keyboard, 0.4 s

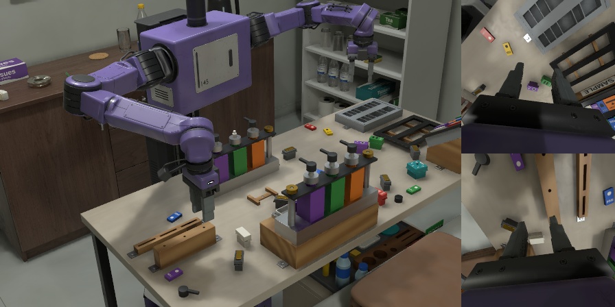R -105 794 1186, 0 100 1, -56 -1 83, 40. L 414 725 1866, 0 100 0, 98 0 -18, 50. Base. Camera 926, -2 47 88, 100 5 0

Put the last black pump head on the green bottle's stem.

R> a31 f38 s90 e21
